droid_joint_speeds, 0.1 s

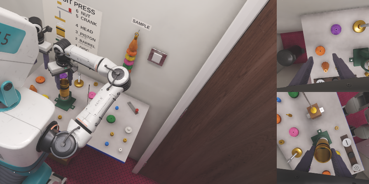R joints 113 15 -101 100 -69 82 -156, 398 -13 176, 1 0 -100, -83 55 0, 50. L joints 116 36 -116 96 110 -78 53, 481 184 148, 0 0 -100, 1 -100 0, 62. Torso joints 377. Base. Camera -226 -420 1091, 65 3 -76, 33 -91 24

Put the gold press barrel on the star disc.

[0.00, 0.00, 0.00, -0.01, 0.01, 0.01, -0.01, 0.69, 0.00, 0.00, 0.00, 0.00, 0.00, 0.00, 0.00, 0.51, 0.000, 0.000, 0.000, 0.00]
